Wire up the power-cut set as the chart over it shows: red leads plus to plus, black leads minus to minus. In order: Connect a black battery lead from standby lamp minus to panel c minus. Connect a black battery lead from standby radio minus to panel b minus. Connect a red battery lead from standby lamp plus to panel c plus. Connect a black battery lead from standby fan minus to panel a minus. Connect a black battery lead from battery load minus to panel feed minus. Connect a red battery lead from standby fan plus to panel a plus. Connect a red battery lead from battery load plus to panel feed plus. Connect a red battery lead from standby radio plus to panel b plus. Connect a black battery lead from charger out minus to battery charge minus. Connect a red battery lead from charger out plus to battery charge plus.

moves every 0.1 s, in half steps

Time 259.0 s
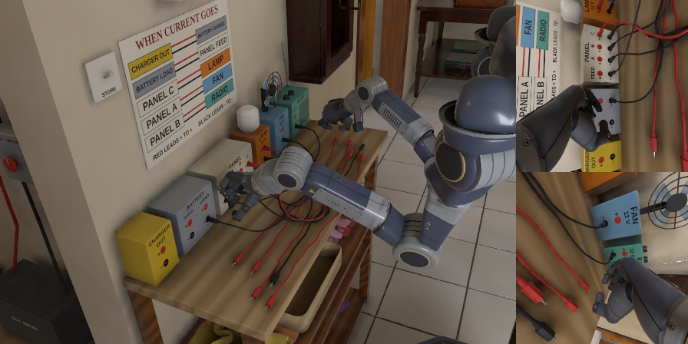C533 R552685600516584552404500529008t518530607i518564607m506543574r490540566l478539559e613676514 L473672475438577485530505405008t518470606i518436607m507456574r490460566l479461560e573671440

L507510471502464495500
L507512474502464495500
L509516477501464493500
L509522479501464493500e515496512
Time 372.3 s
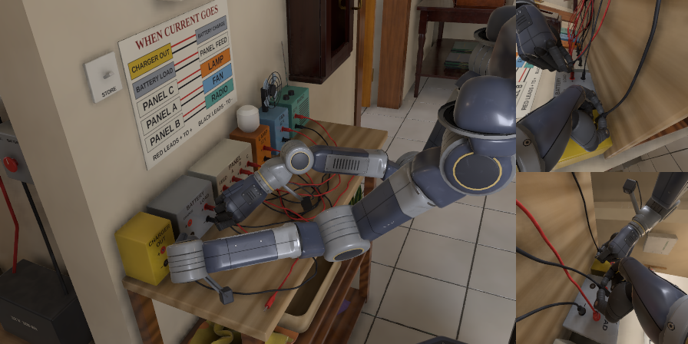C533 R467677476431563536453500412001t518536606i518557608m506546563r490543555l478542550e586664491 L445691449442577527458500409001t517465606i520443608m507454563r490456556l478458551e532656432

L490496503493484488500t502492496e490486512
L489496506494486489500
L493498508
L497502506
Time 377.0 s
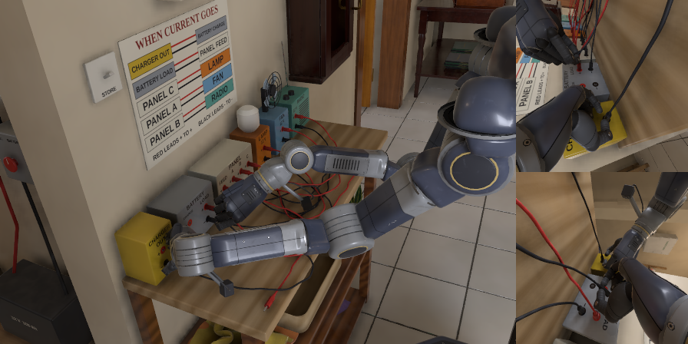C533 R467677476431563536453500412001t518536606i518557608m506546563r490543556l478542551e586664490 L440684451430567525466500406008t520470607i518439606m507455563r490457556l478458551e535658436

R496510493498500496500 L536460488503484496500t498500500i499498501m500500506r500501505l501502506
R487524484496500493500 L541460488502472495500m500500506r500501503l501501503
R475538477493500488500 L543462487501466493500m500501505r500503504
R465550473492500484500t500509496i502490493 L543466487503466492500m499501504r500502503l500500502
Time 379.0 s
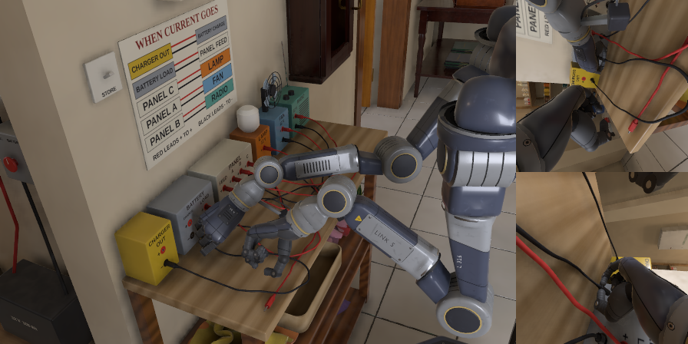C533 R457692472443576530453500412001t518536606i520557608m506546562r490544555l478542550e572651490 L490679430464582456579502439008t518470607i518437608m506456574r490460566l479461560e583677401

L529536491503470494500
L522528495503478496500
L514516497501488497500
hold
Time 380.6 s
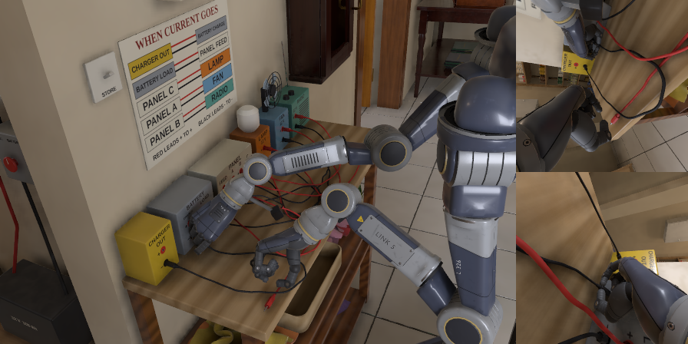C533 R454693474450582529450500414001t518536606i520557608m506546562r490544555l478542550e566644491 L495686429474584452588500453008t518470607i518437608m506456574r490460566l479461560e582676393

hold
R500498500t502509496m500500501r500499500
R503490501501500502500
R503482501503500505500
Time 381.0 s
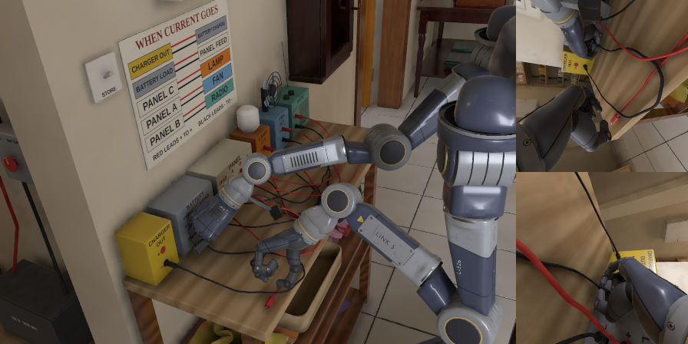C533 R453692474450581529450500414001t519536606i520557608m506546563r490543555l478542550e566643491 L495686429474584452588500453008t518470607i518437608m506456574r490460566l479461560e582676393

R504480503504500507500i501489493l500500501
R502480504504500507500t502512494i501488491
R500484504t502514493i500486490
R499490503t501517491i498485489
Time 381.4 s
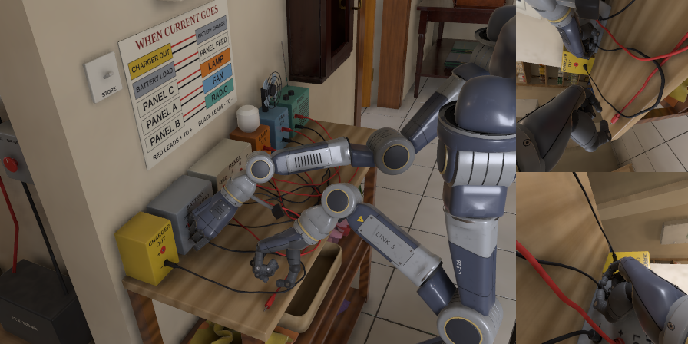C533 R453690473447579531450500413001t519535607i518558608m506546563r490543555l478542551e568646490 L495686429474584452588500453008t518470607i518437608m506456574r490460566l479461560e582676393

Rt502518489i503482487
Rt502520487i504481486
Ri504481486
hold
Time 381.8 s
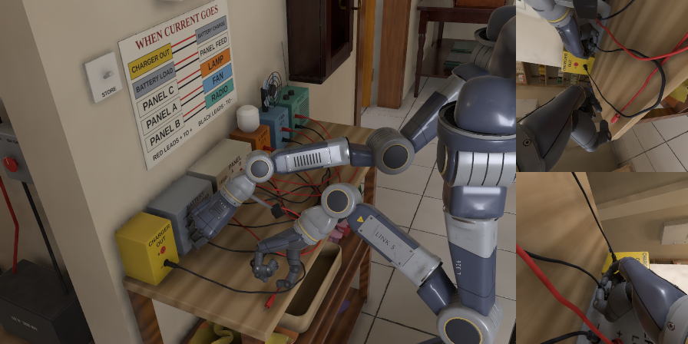C533 R453690473447579531450500413001t520535607i519558608m506546563r490543555l478542551e568645490 L495686429474584452588500453008t518470607i518437608m506456574r490460566l479461560e582676393

R501494506
hold
R501494506501502502500
R498494505505502509500
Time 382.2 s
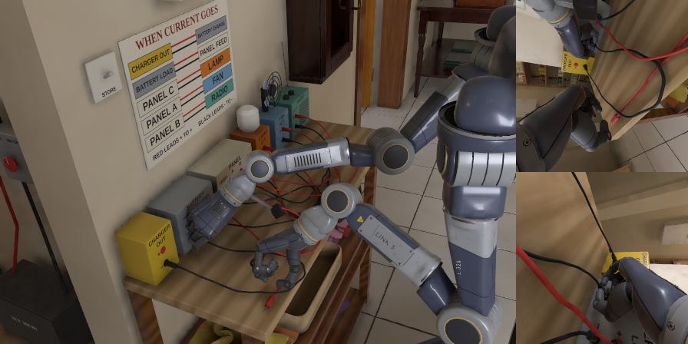C533 R453689473447578531450501413001t520535607i519558608m506546563r490543555l478542551e568645490 L495686429474584452588500453008t518470607i518437608m506456574r490460566l479461560e582676393

R497494506509502518500
R494494510511502521500
R490492515511502521500
R486490516507502514500 L503498501
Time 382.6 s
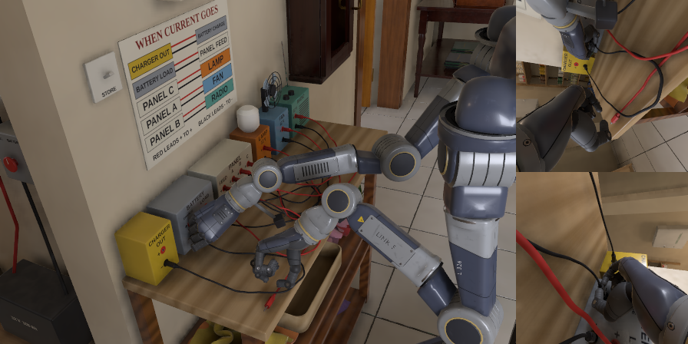C533 R452689474437569537450501414001t522535607i519557607m506546563r490543555l478542551e571650490 L495686428474584452588500453008t518470607i518437608m506456574r490460566l479461560e582676393

R483490520
R483490523500502504500t498520488i504481488
R481490524
R481490524
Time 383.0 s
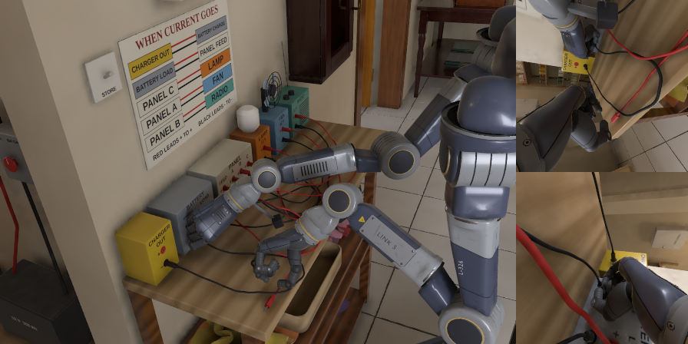C533 R451689474437568537450501413001t524536605i519557607m506546563r490543555l478542551e570649490 L496685428474584452588501453008t518470607i518437608m506456574r490460566l479461560e582676394

R483490523
R484490522
hold
R490492516
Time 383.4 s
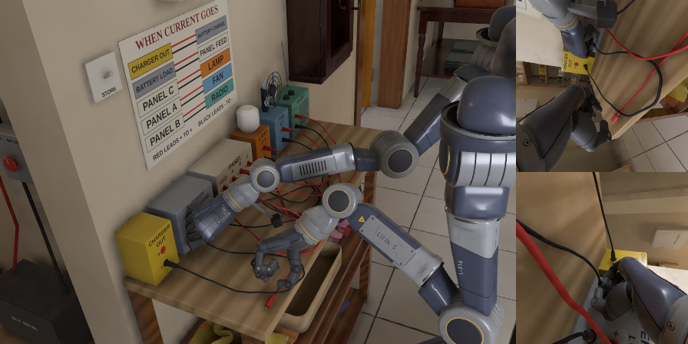C533 R450689475437568537450500413000t524536605i519557607m506546563r490543555l478542551e569648490 L495685428474584452588501453008t518470607i518437608m506456574r490460566l479461560e582676394

R495492512
R495494512
hold
hold
Rt498514492i503485491
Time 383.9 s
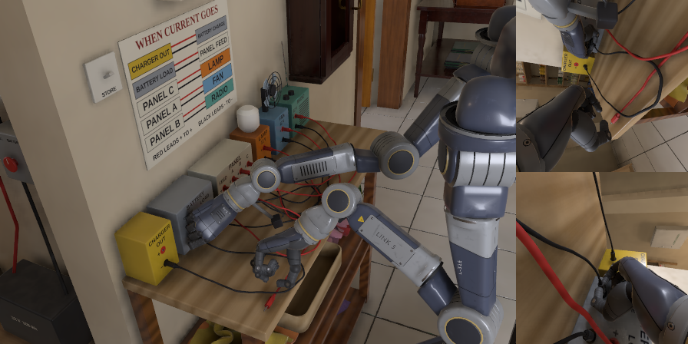C533 R450689475436567537450500414000t524537605i518557607m506546563r490543555l478542551e570649490 L495685428474584452588500453008t518470607i518437608m506456574r490460566l479461560e582676394

Rt499505498i501494498
R495494512t500499500i500501500
Rt500498501i500502500
Rt500497501i500503500
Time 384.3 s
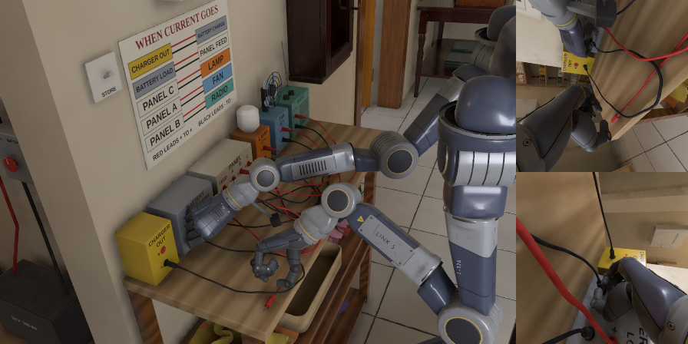C533 R449688476436567538449500414003t525534606i519559608m506546563r490543555l478542551e570648491 L495686429474584452588500453008t518470607i518437608m506456574r490460566l479461560e582676394

Rt500497500i500503500
Ri499502500
hold
Rt500500499
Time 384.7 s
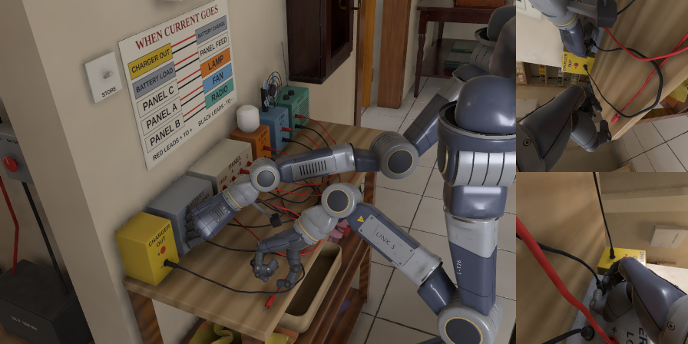C533 R449688476436567538449500414006t525532606i518562608m506546563r490543555l478542551e570649491 L495686429474584452588500453008t518470607i518437608m506456574r490460566l479461560e582676393

Rt500501500
hold
R501500502
hold
R503500501
hold
R504502500
Rt499500499
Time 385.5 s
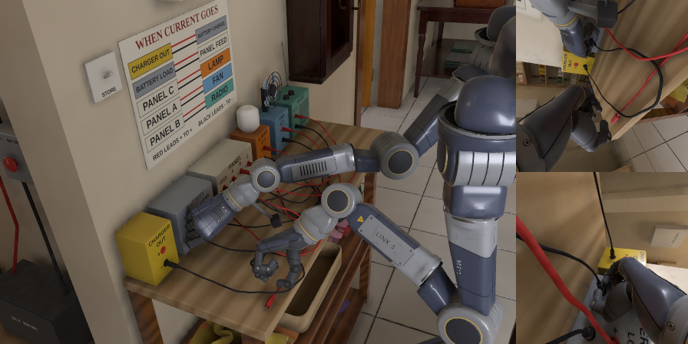C533 R450689476436567538449500414006t525533606i518562608m506546563r490543555l478542551e570649490 L495686429474584452588500453008t518470607i518437608m506456574r490460566l479461560e582676393

R504500498
R504498498
hold
R505498497t501501500
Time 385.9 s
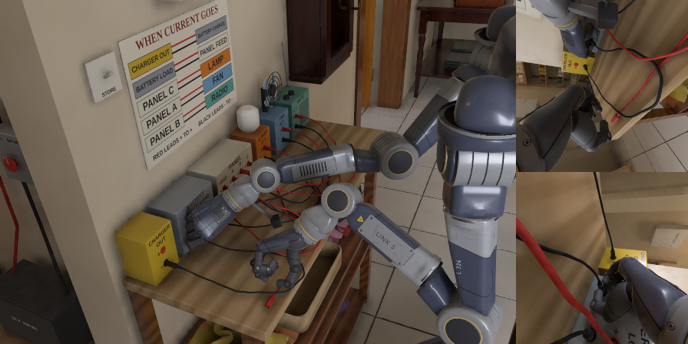C533 R450689475436567538449500414006t524532605i518562608m506546563r490543555l478542551e570649490 L495686429474584452588500453008t518470607i518437608m506456574r490460566l479461560e582676393

hold
hold
R504500500
hold
R505500497
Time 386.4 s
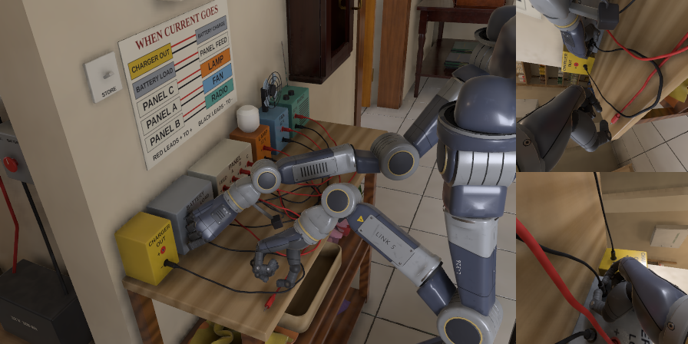C533 R450689475436567538449500414006t525533605i518562608m506546563r490543555l478542551e571649490 L495686429474584452588500453008t518470607i518437608m506456574r490460566l479461560e582676393

hold
hold
R504498500
hold
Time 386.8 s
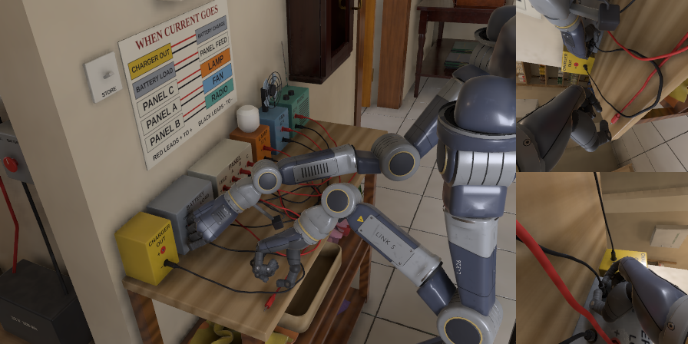C533 R450689475436567538449500414006t525533606i518562608m506546563r490543555l478542551e571650490 L495686429474584452588500453008t518470607i518437608m506456574r490460566l479461560e582676393

R505500497
R505498497
R506496499
R511492499498498496500
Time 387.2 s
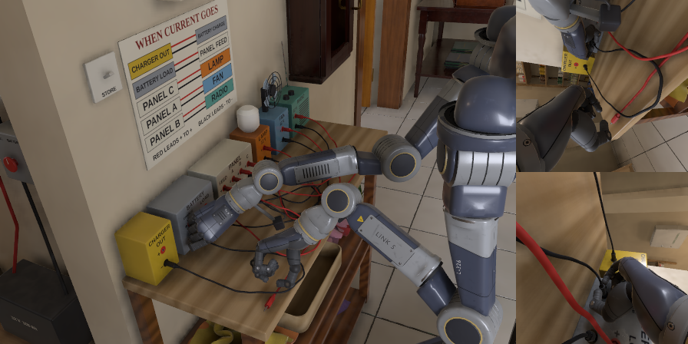C533 R451689474436567538449500414006t525533606i518562608m506546563r490543555l478542551e571650490 L495686429474584452588500453008t518470607i518437608m506456574r490460566l479461560e582676393

R514488497497496495500t500501500
R515486499497494495500
R515488499497494495500
R511490499497496495500t497499500i500502500m500499504r500499504l501498502
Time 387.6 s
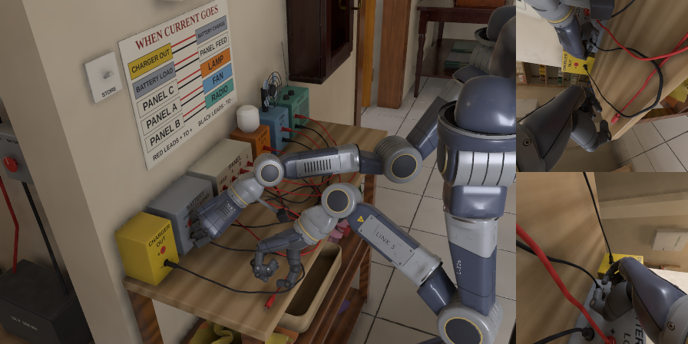C533 R454687473438571533453500412005t525533606i518562608m506546563r490543556l478542551e572652490 L495686429474584452588500453008t518470607i518437608m506456574r490460566l479461560e582676393

R508492498t495498501m500499506l500499502
R504494500499498498500t495497501m500500506r500498507l500499504
Rt496498501m500500506r500499504l500499503
Rt497499500m500499505r500500504l501497504
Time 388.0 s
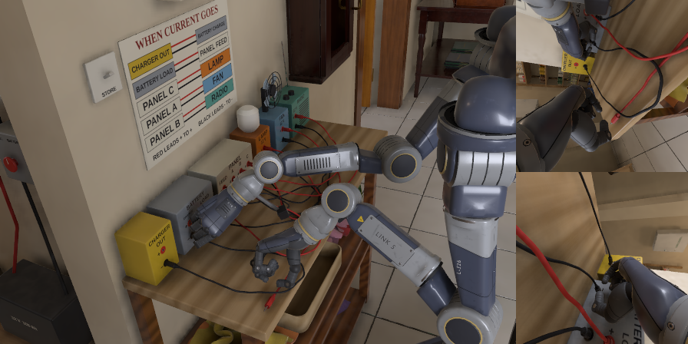C533 R454687473439572532454500411008t519531607i518564608m506545571r490541562l478540555e572651490 L495686429474584452588500453008t518470607i518437608m506456574r490460566l479461560e582676393

Rm500499504r500500502l501498503
Rr500500502l501500504
Rr500500502l501500502
Rm500500501r500500502l500500501
Rr500499501l500500501
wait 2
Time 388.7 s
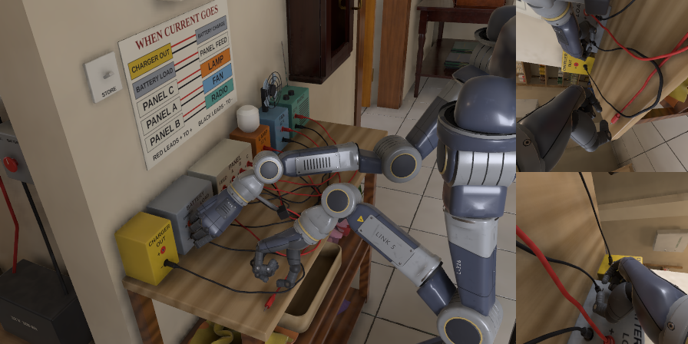C533 R454687473439572532454500411008t518531606i518564608m506544574r490540566l479539560e572651491 L495686429474584452588500453008t518470607i518437608m506456574r490460566l479461560e582676393

R501502502500500504500
R499506503502500508500
R500508504
R501506502
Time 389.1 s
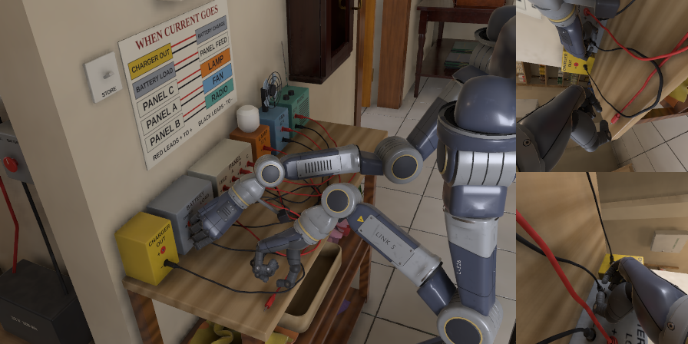C533 R454688474436570533454500411008t518531606i518564608m506544574r490540566l479539560e573652491 L495686429474584452588500453008t518470607i518437608m506456574r490460566l479461560e582676393

R503504501
R503502501
R503502501
hold
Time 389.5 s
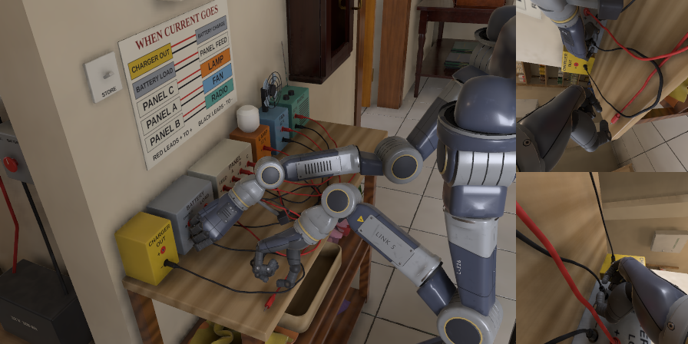C533 R454689474436570533454500411008t518531606i518564608m506544574r490540566l479539560e573652491 L495686429474584452588500453008t518470607i518437608m506456574r490460566l479461560e582676393

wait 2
Rt500505500i500495500
hold
Ri501495500
Ri501495500
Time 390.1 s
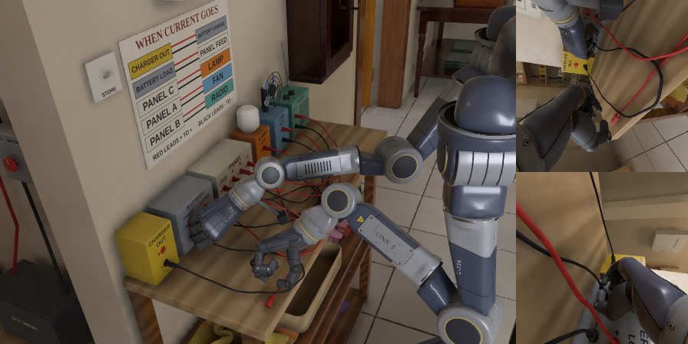C533 R454689474436570533454500411001t518535606i518559608m506544574r490540566l479539560e573652491 L495686429474584452588500453008t518470607i518437608m506456574r490460566l479461560e582676393

Rt500497500i500499500
Rt501504496i501493496m500500499r500500499l500500499
Rt501513492i502487491m500500497r500500497l501500497
Rt502518489i504483488
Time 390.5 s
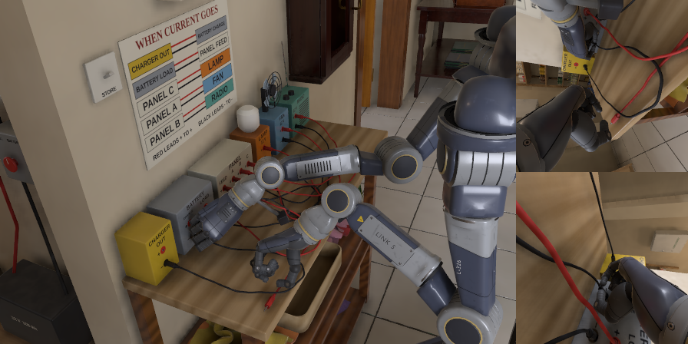C533 R454689474436570533454500411000t518535605i522557607m506544572r490540564l479539558e573652491 L495686429474584452588500453008t518470607i518437608m506456574r490460566l479461560e582676393

Rm500500497r500500497l501500497
Rt502519489i500481488m500500497r500500497l501500497
R497496504501500502500t503520488i503481488m500500497
R492494511502500504500t503519488i503483489m500500497r500500497l500500498
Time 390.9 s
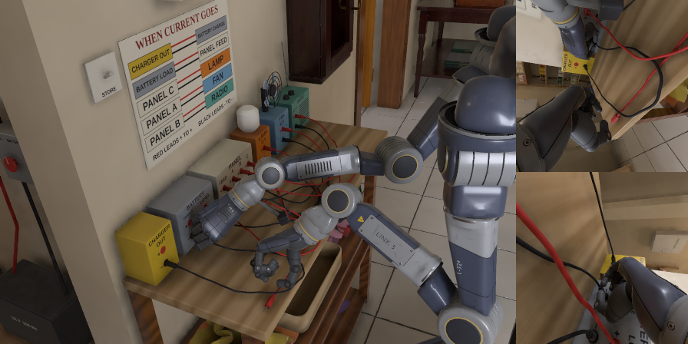C533 R454689473436569533454500411001t518534607i519556607m506544569r491540561l480539555e573652491 L495685428474584452588500453008t518470607i518437608m506456574r490460566l479461560e582676393

R486494516t503520487m500500497r500500497l500500498
R482494518t502521486i503482488m500500497l500500498
R479494520501502502500m500500497r499501498l500501498
R479496520t500521487m500500497
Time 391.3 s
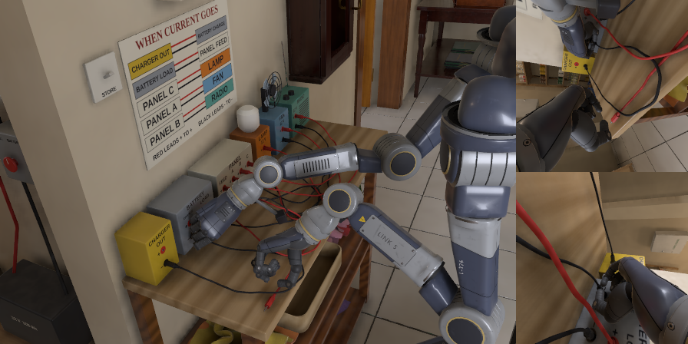C533 R452688474436569534454500411001t520534606i520556607m506544565r490540558l479540552e571650491 L496685428474584452588501453008t518470607i518437608m506456574r490460566l479461560e582676394

R480496522
R483498520m500501498r500501499l500501499
R485498519
hold
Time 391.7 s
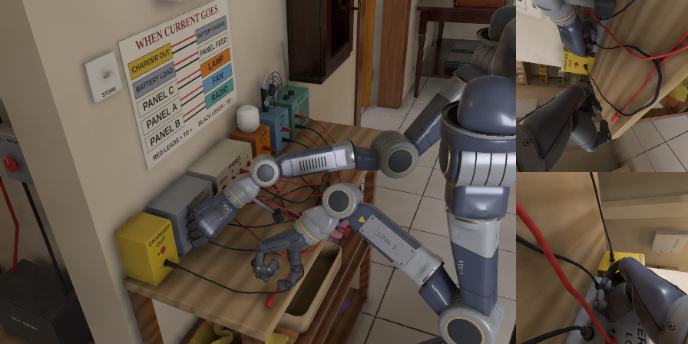C533 R451688475436569534454500411001t519535606i519556607m506545562r490541557l478541551e570649492 L495685428474584452588501453008t518470607i518437608m506456574r490460566l479461560e582676394

R491502514r500502499l500501499
R497504508
R501504506
hold
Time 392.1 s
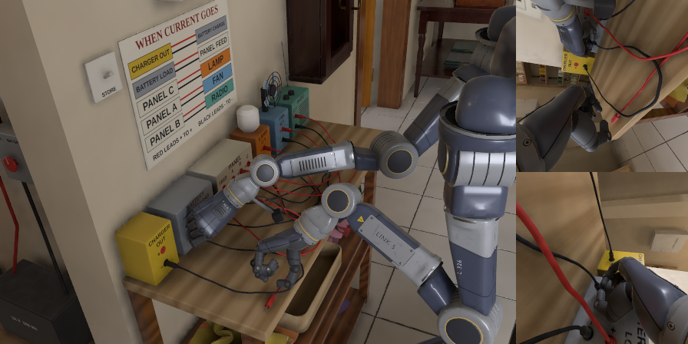C533 R451688475435568534454500411001t518535606i519556607m506545562r490543556l478542551e570649492 L495686429474584452588500453008t518470607i518437608m506456574r490460566l479461560e582676394

hold
hold
R501504506t501511495i501490495
Rt500500499i500499500
R501504506t500498500i500501500
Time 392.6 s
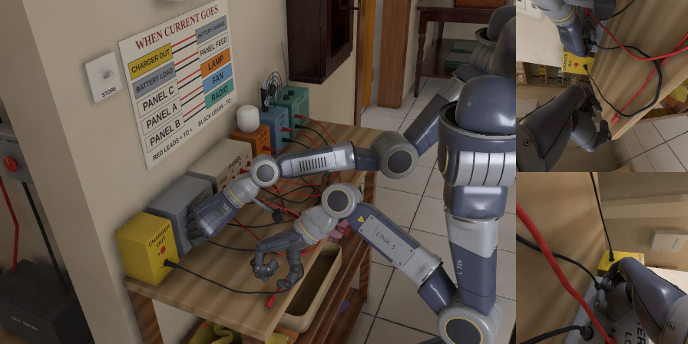C533 R451688475435568534454500411001t518535606i519556607m506545562r490543556l478542551e570649492 L495686429474584452588500453008t518470607i518437608m506456574r490460566l479461560e582676394

Rt500497500i500503500
Rt500495502i500504500
Rt500497500i500504500
hold
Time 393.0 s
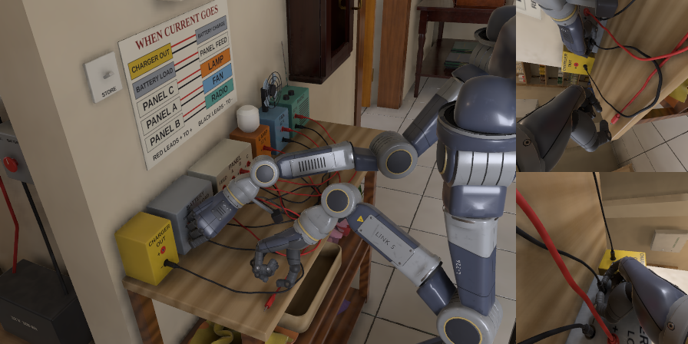C533 R450688476435568534454500411007t518531607i519561607m506545562r490543556l478542551e570649492 L495686429474584452588500453008t518470607i518437608m506456574r490460566l479461560e582676393

hold
Ri500502500m500499505r500498504l500499504
R504498498m500499506r500499504l500499503
Ri499501500m500501507r500498507l501498506
R504498498m500500506l500500503
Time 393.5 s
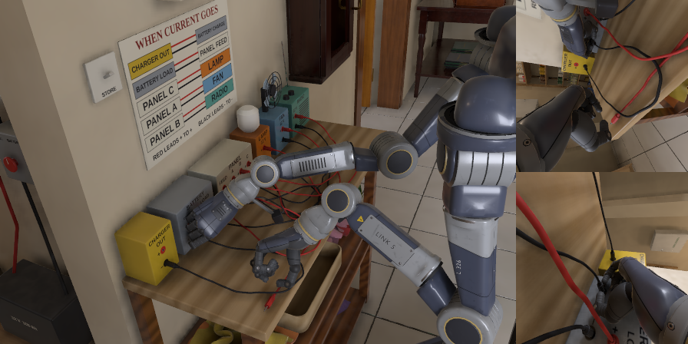C533 R451689476435568534454500411008t518531606i518563607m506544568r490541560l478540554e570649492 L495686429474584452588500453008t518470607i518437608m506456574r490460566l479461560e582676393

R504498498m500500505r500500504l500500503
Rm500500502r500500502l500500502
R504498500m500500502r500500502
R506498499
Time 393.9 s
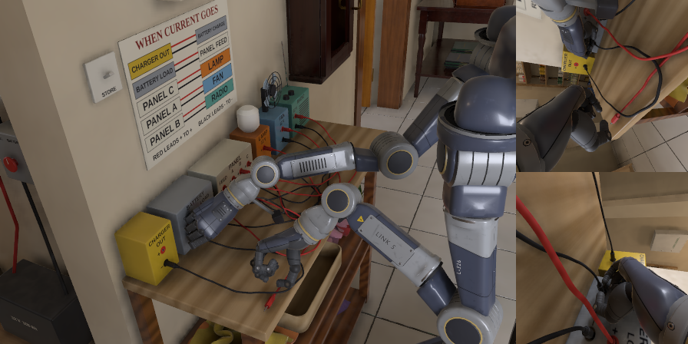C533 R451689475435568534454500411008t518531606i518563607m506544572r490541564l478540558e570650492 L495686429474584452588500453008t518470607i518437608m506456574r490460566l479461560e582676393

Rr500500501l500500501
R504496498m500500501
R505494497
R510492497499500498500l501499501
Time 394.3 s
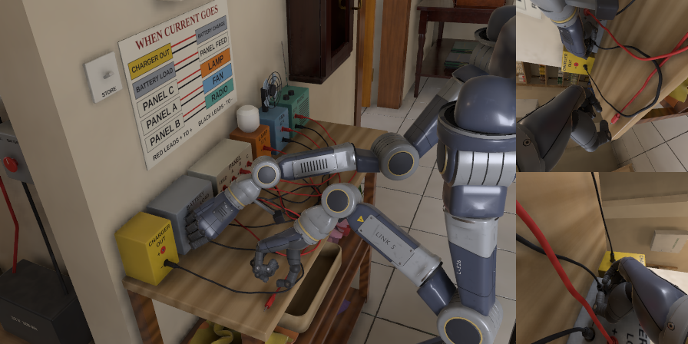C533 R451688475435568534454500411008t518531606i518563607m506544574r490541566l478540559e571650491 L495686429474584452588500453008t518470607i518437608m506456574r490460566l479461560e582676393

R514494497498500496500
R514492497497500495500
R513492495497500495500
R512492496
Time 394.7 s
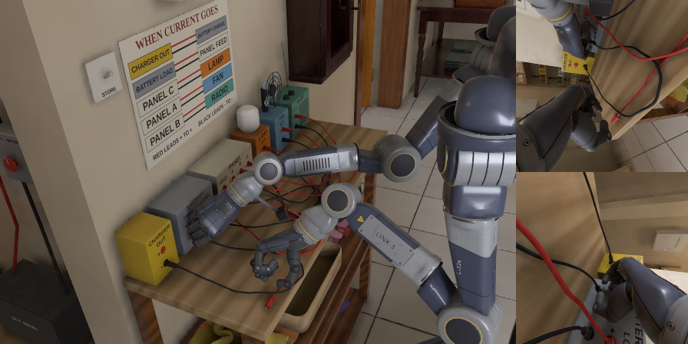C533 R454687474438571533454500411008t518531606i518563607m506544574r490541566l479539560e572651491 L495686429474584452588500453008t518470607i518437608m506456574r490460566l479461560e582676393

R508496498499500498500
hold
hold
hold
